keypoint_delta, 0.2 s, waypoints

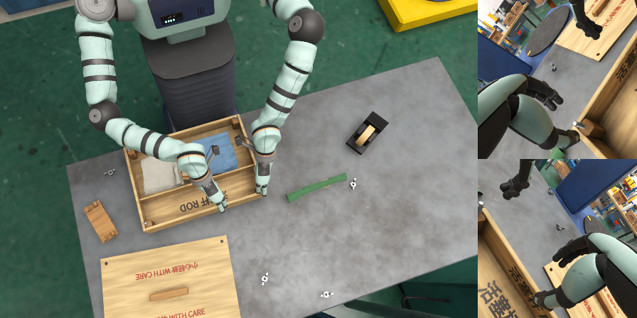R -57 1102 230, 0 100 0, 54 0 -84, 50, tips 13 8 105, 17 71 105, 4 70 105. L 76 1103 282, 0 100 0, -5 0 100, 42, tips 13 -12 104, 18 -67 105, 3 -67 105. Base. Camera 2091, 1 95 31, 100 -1 0

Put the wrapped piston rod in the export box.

R501500500500500500500500500t500500500i500501500m500500500 L501500500501500496499500505t499500500i500500500m500500500 B527672501
